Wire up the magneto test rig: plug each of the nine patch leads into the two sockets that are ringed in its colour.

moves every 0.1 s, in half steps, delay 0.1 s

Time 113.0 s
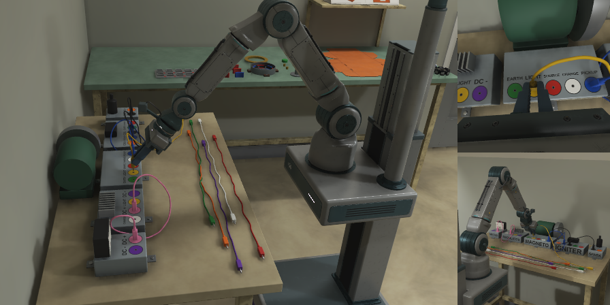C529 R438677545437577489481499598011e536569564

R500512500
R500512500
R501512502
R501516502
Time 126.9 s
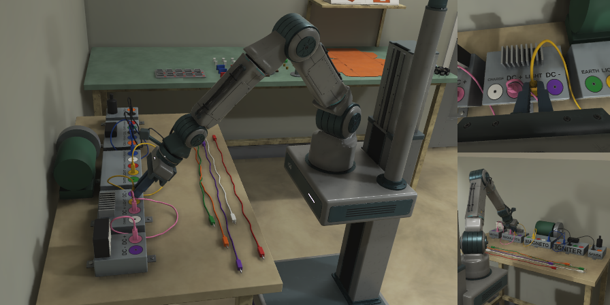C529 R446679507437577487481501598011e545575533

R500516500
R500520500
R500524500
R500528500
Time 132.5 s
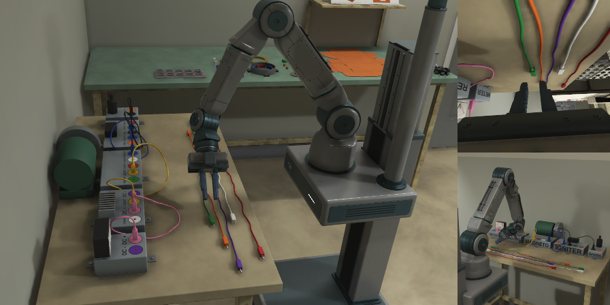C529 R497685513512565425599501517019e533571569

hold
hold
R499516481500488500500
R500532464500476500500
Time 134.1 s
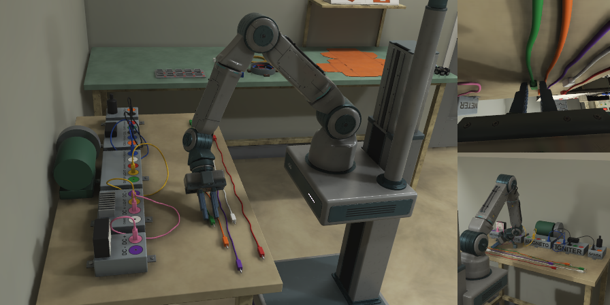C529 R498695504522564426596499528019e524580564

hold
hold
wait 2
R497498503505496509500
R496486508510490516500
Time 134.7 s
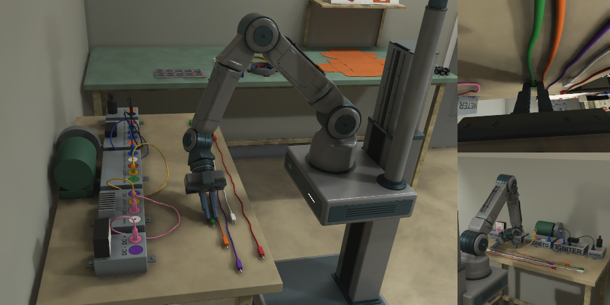C529 R498695504522564427596500529011e524580564

R495466517515484522500
R496446525516480526500
R493436528517478528500
R493434528519478527500
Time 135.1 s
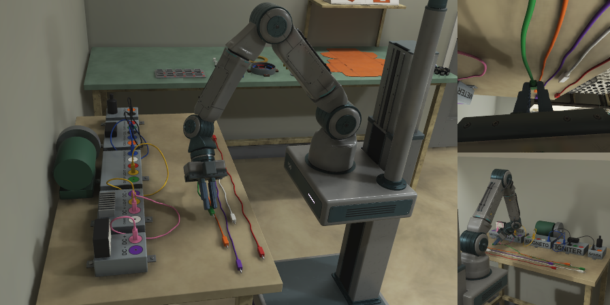C529 R497685509518575437590513542011e536570563

R493432526519476527500
R494430525517476530500
R492430524517478530500
R491432522519478527500
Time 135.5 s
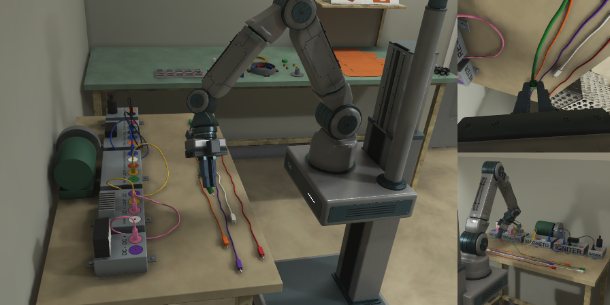C529 R496671514511586450577525558011e551560563

R481436524519478527500
R472442527519478527500
R457452529517476528500
R446466528517476528500
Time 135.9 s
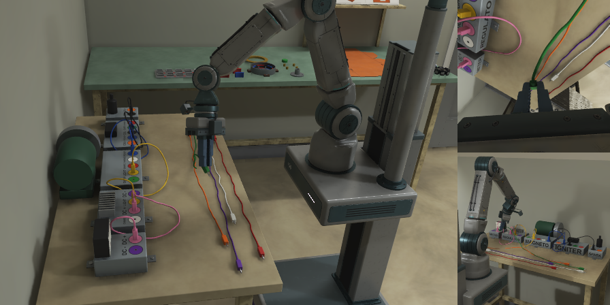C529 R490659519500592462561530573011e560556564

R436480528517478528500
R433490527517478528500
R432496525519478529500
R430500524519478529500
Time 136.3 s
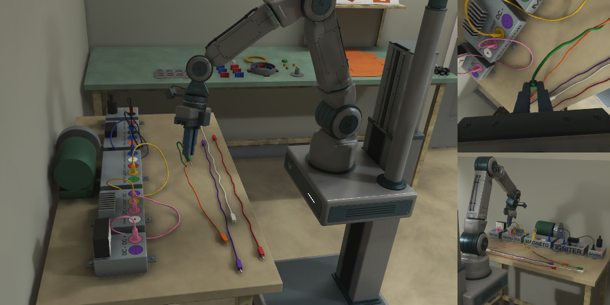C529 R476656525486595472542531585011e558557563

R431500521517478530500
R430500524517478528500
R432500525517478528500
R430502524517478528500
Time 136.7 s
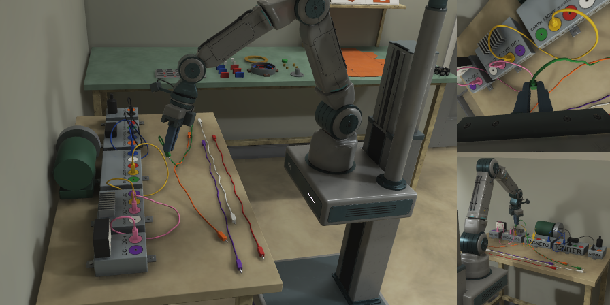C529 R462656530471594481522526594011e554559562

R432506523517478530500
R434514522517478530500
R439528520517478530500
R446542516519478529500
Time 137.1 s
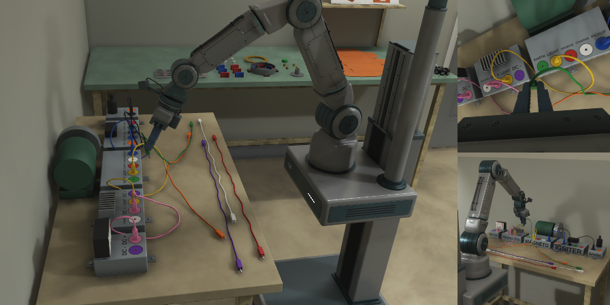C529 R448659534455588486501517599011e548562561

R459554509519478527500
R472558504517478528500
R482554502513480525500
R489546500511486517500
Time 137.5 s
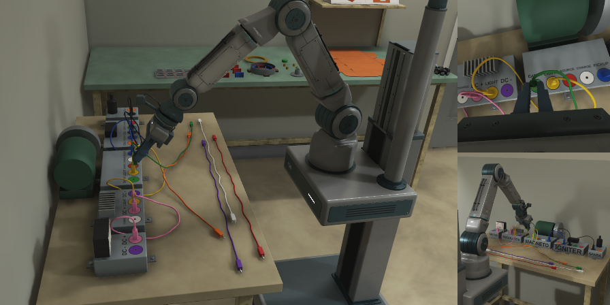C529 R441670535441580488484503599011e542567558

R496532500505492509500
R499520498501498504500
R499508503
hold
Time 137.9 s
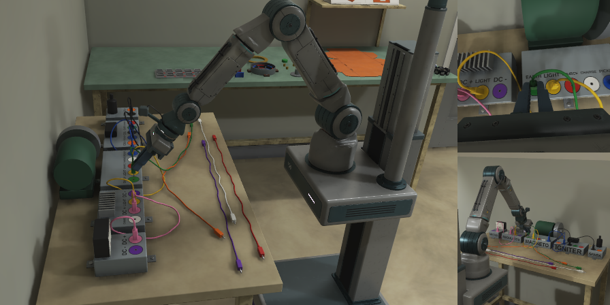C529 R441675535438577488481500598011e539569556

hold
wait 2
R498502501
R498506501
R497510499
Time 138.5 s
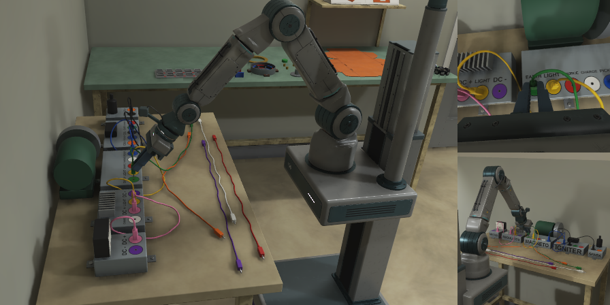C529 R440676535438577488481500598011e539569556

R499512498
R500512500
R501512502
R500514500
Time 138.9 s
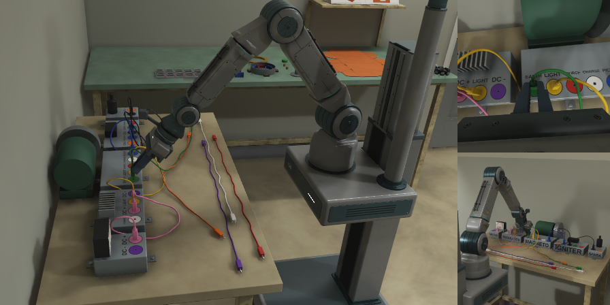C529 R440678535438577488481500598011e537570555

R500514500
R500516500
R500516500
R500520500
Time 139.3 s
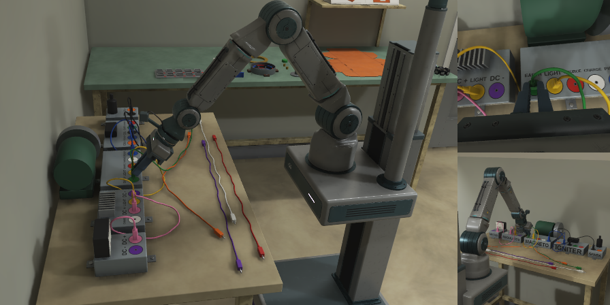C529 R440679535437577488481500598011e537571555

R498524501
R498528501
R498526501
R500530500
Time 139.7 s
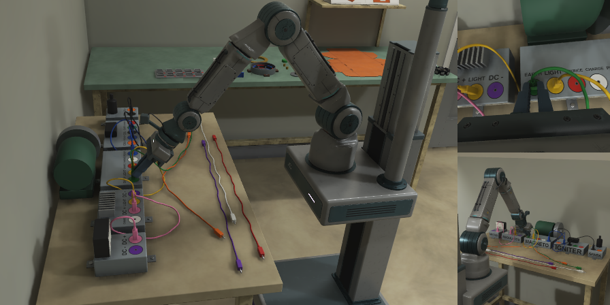C529 R440680535436576487481500598011e536572555

R500534500502500495500
R496504500500500500500
R498504501500500496500
hold
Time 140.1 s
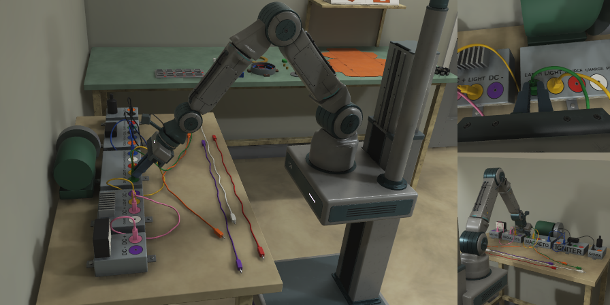C529 R440681535435575487481500598011e536571555

hold
hold
hold
R501500502500500496500
R501496502
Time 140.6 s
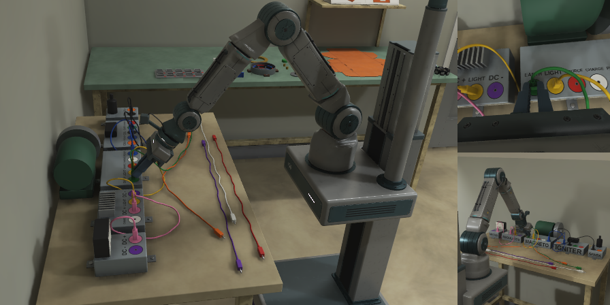C529 R440680535436576488481500598011e536571555

R501496502501500497500
hold
hold
R500500500500500500500
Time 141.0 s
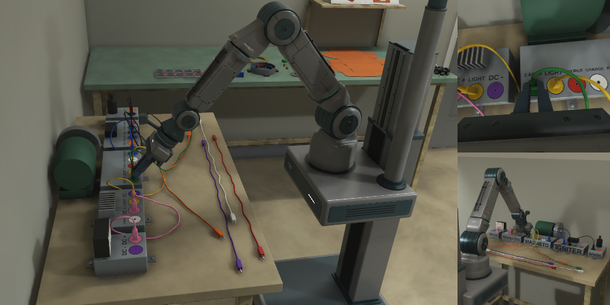C529 R440680535438577488481500598011e536571555

hold
hold
hold
R500500500500500500510
R501500502500500500508
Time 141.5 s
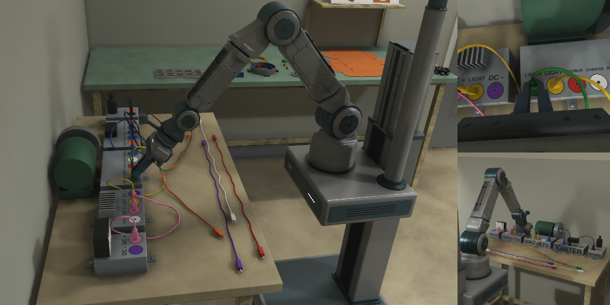C529 R440680535438577488481500598011e536571555

hold
hold
R502498499
R509488501505496496500
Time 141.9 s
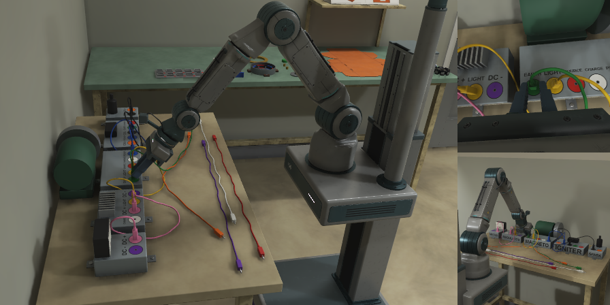C529 R440680535438577488481500598019e536571555

R518474504512490491500
R534450507519484487500
R551430511524480483500
R559416521527478481500
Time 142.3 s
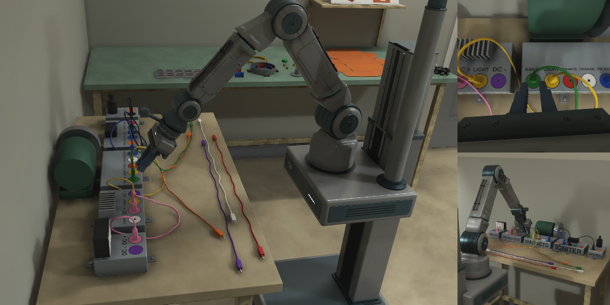C529 R447671537446583491470491595019e544565557

R557416534527478480500
R546438562527478480500
R538464591527478480500
R529488609528478479500
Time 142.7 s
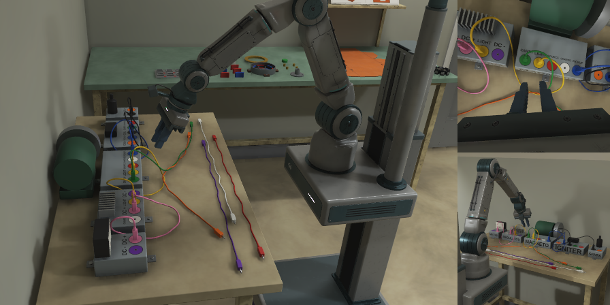C529 R457658548458591500454478586019e555558564

R524498613528478479500
R523502613527478480500
R521502614527478480500
R521502614527478480500
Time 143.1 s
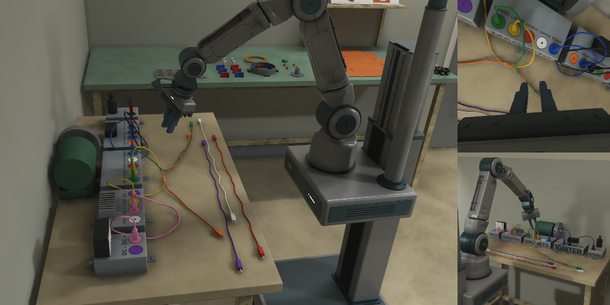C529 R462658572471595513437471572019e555558570

R522504611527476480500
R523504613527478480500
R523502613527478481500
R521502614529478481500
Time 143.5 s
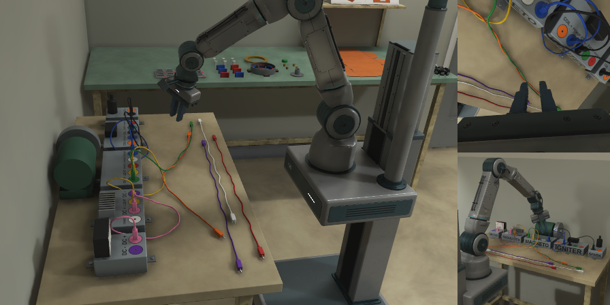C529 R466658595481594527422469555019e553558574

R523504613528478479500
R523504613527478480500
R520502612527478481500
R522502611527476481500
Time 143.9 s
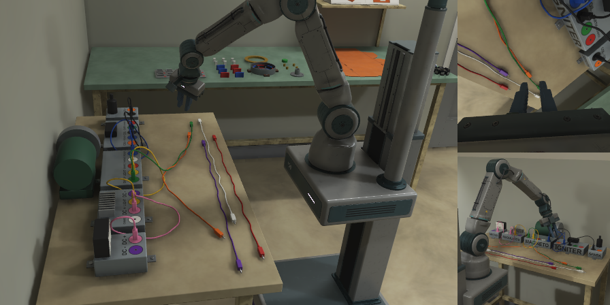C529 R471659619488590542411472535019e550560578

R522506611527476481500
R520522608527478481500
R517544598527478481500
R509572576528478479500
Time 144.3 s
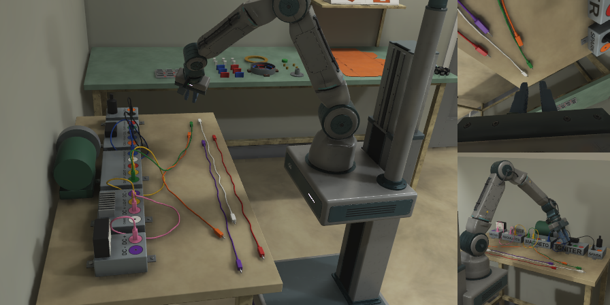C529 R475664641492582557403480515019e545563581

R504588552528478479500
R500590528527478481500
R497578516527476481500
R496554508524480485500e440554447
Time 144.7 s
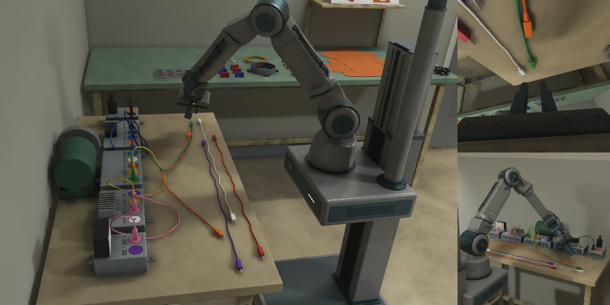C529 R475681649492570571400493496019e529574576

R500534504519484487500e460542455
R501516502
R501506502504496499500
hold
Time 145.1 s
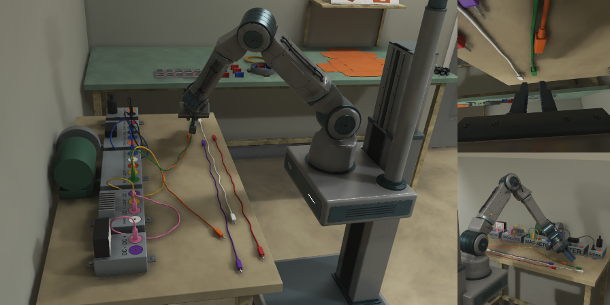C529 R475686650491564576401500488019e524580570

hold
R499518513499500498500
R495534527
R495540534
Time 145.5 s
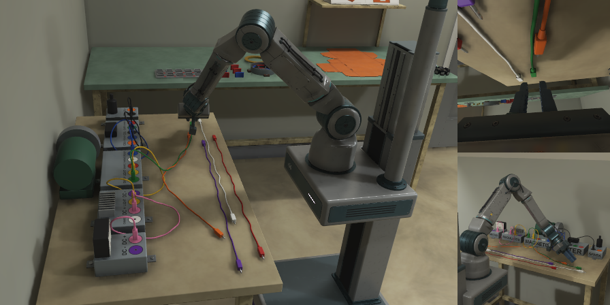C529 R474689652491565576401500488019e521583571

R495532527
R499522520
R499516513
R500510506
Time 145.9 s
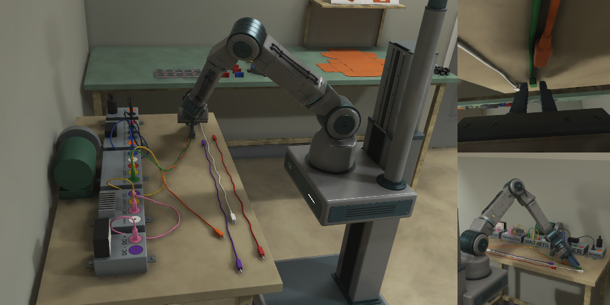C529 R474694657491565576401500488019e517588572

R499508503
R498506501
R500504500
R500504500
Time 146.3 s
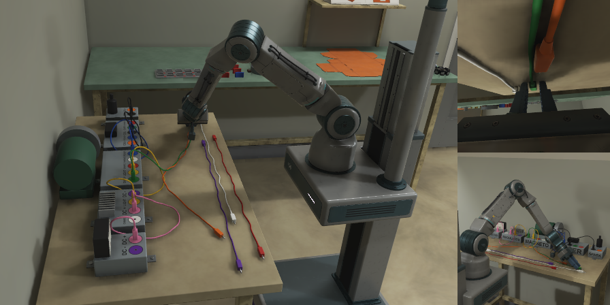C529 R474695657491564576401500488019e516589572

hold
R500504500500500500481
hold
hold
hold
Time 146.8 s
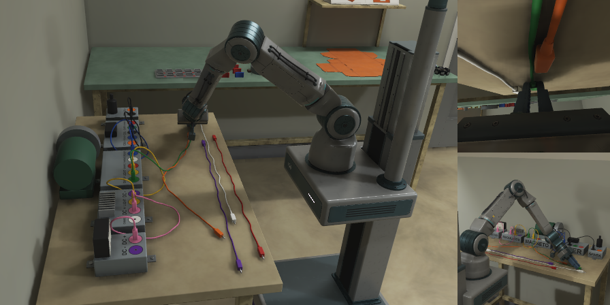C529 R474695657491564576401500488011e516589572

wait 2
R500496496493504505500
R501484491486510509500
R503462484480516514500
R505446479476522517500
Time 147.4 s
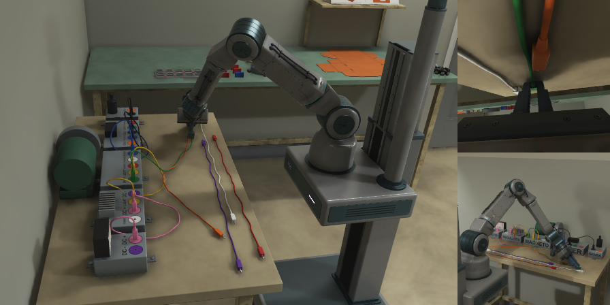C529 R474693656491568573400495493011e520583576

R506436475473524519500
R505434473473522519500
R503432473473522520500
R503432473472524521500
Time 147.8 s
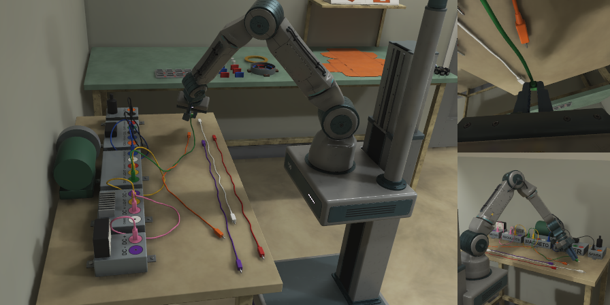C529 R475680651492579560402482510011e535570585

R502430476471524519500
R500430477473522519500
R491434476473522519500
R479440472473522520500
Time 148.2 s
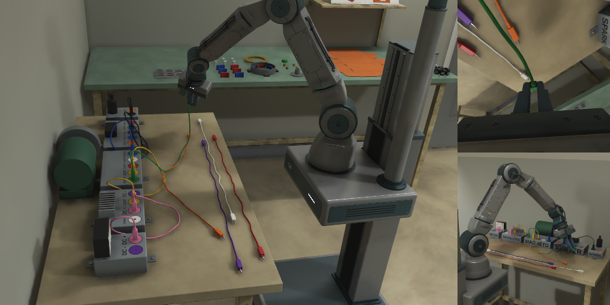C529 R475666645489589545409473531011e548562590

R464452471473524520500
R450464467473524520500
R440480469473522519500
R435492473473522519500
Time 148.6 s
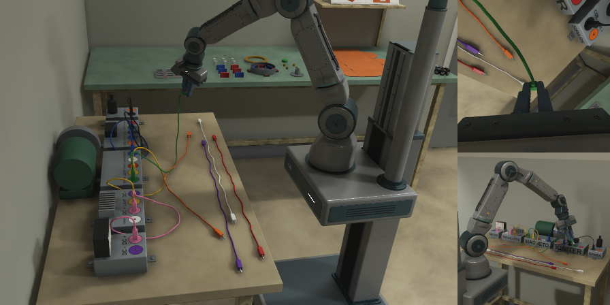C529 R467656639482594530420468551011e549562592

R433498474472522521500
R433500474472522521500
R433500474473522520500
R431500474473524520500
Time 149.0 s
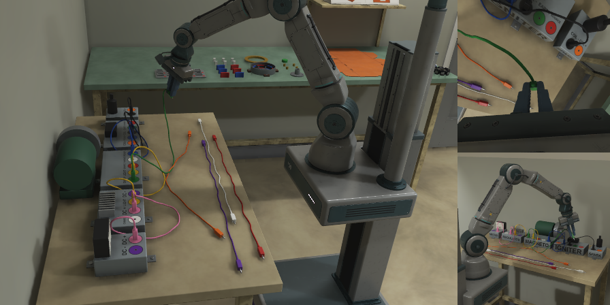C529 R453656633472595515434470569011e544566596

R431500474473524520500
R433500474473522520500
R433508474473522520500
R435516475473522520500
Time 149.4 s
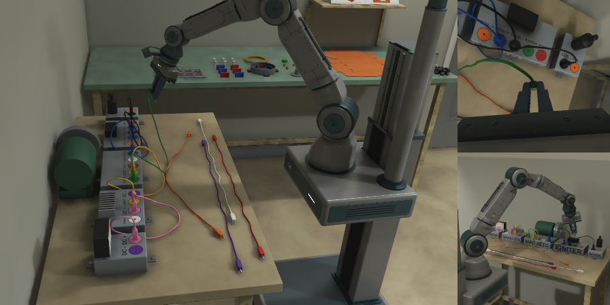C529 R439656628461592502451477584011e538571600

R441528479473522520500
R448540481472522521500
R458554485472524521500
R471560491473524520500
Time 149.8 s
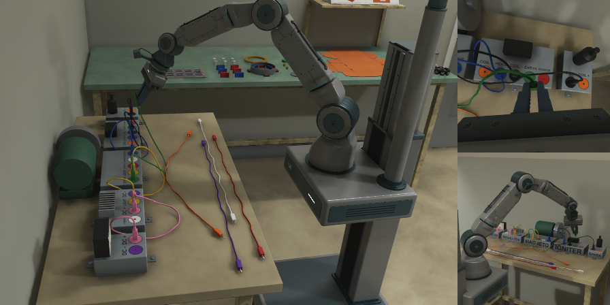C529 R427663623448585492468489594011e534577606

R483556495479518518500
R492546496483514513500
R496532500
R497518499497502503500
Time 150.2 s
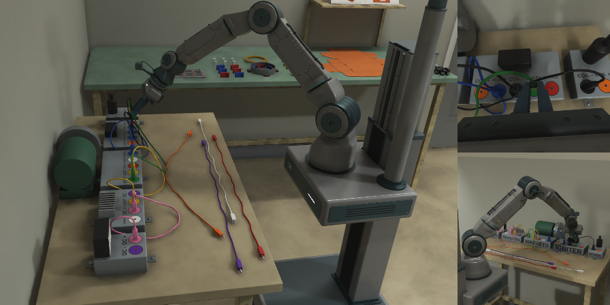C529 R423674623438577488481500598011e533582614

R499508498
hold
R500500500
hold
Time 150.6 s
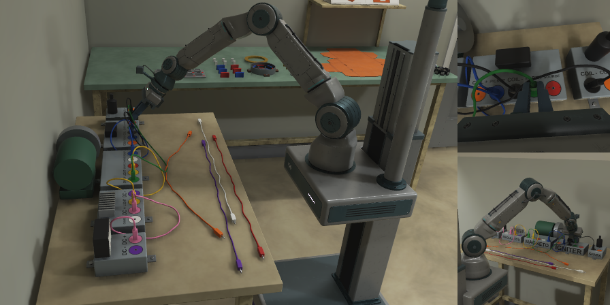C529 R423675623437577488481500598011e533582616

hold
R499504498
R499508498
R499510498
R500512500
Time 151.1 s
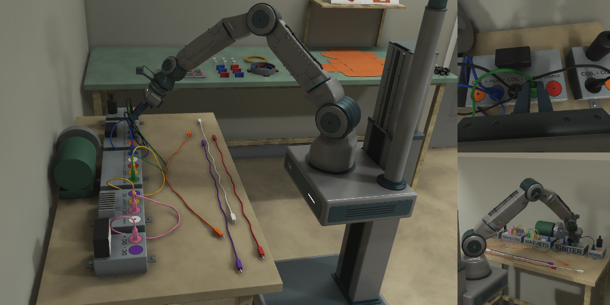C529 R423676622437577488481500598011e532583616

R502512499
R500512500
R499514498
R500514500
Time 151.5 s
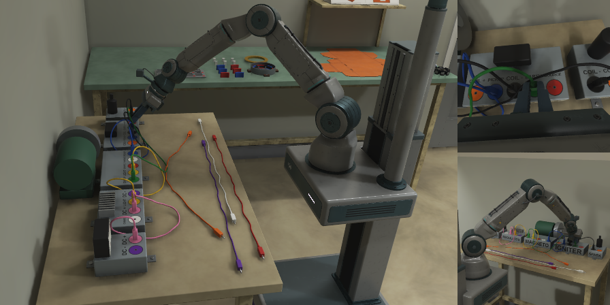C529 R423678622437576488481500598011e532584617

R500516500
R500518500499500498500
R499520498
R499524498
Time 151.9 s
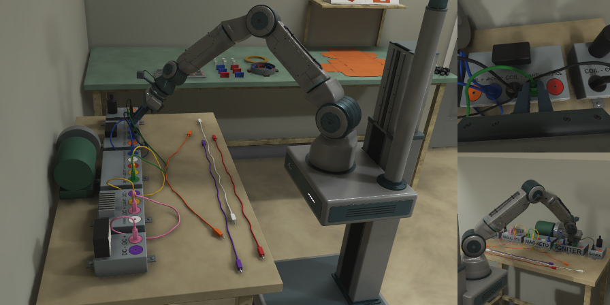C529 R423680622436576488481500598011e532585618

R499524498
R500526500
R500530500
R500536500
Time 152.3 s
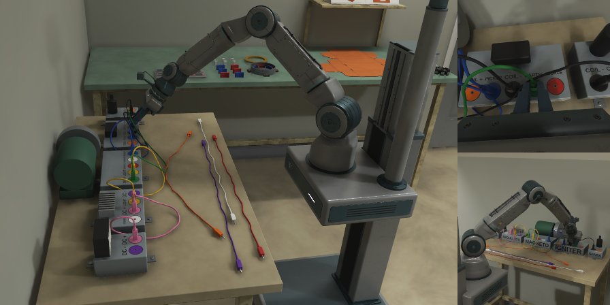C529 R423680622436576488481500598011e532586619

R496504501500500500500
R497504499500500496500
hold
hold
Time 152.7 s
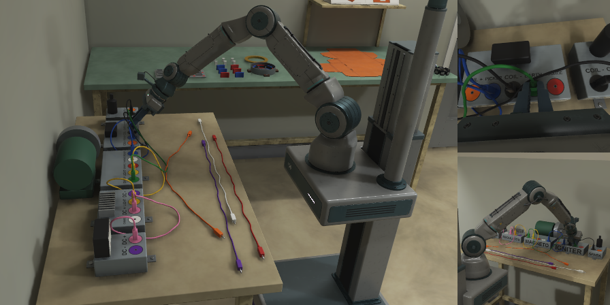C529 R423680622436576488481499598011e532585618

hold
hold
R500504500499500498500
R500500500
R499496498
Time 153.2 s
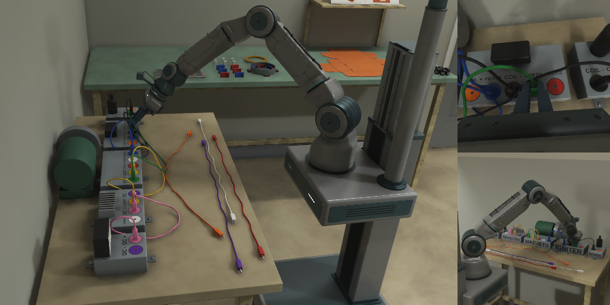C529 R423680622436576488481500598011e532585618

hold
R499496498499500498500
hold
hold
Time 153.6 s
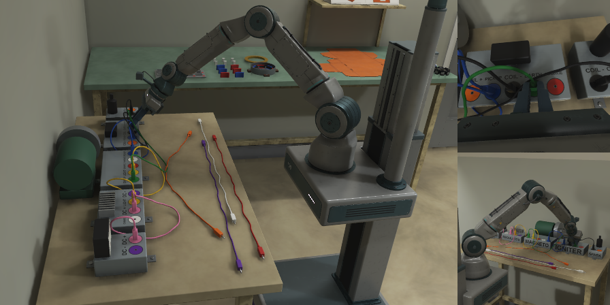C529 R423680622437577488481500598011e531585617

R500500500500500500500
hold
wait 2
R500500500500500500510
R500500500500500500508
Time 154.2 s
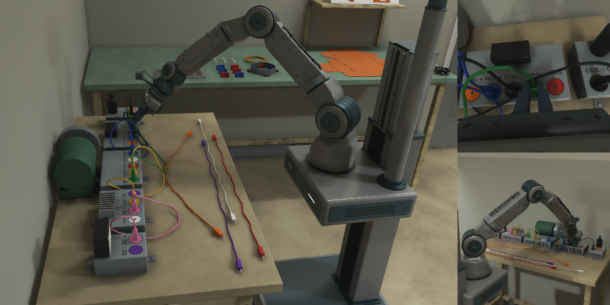C529 R423680622437577488481500598013e531585617

R502500499
R506494500505496496500
R511484502509492490500
R520470503515486484500
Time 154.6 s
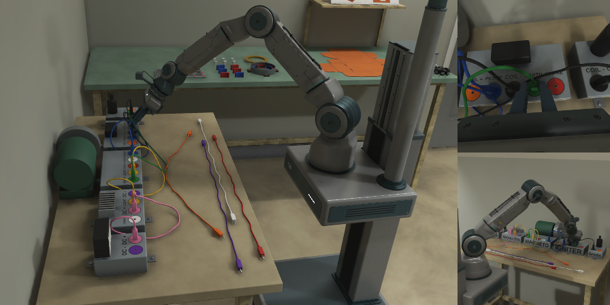C529 R424680622439578489479498598019e531583614

R529462504520484478500
R534452507525482476500
R537450508524482474500
R537448508524482474500
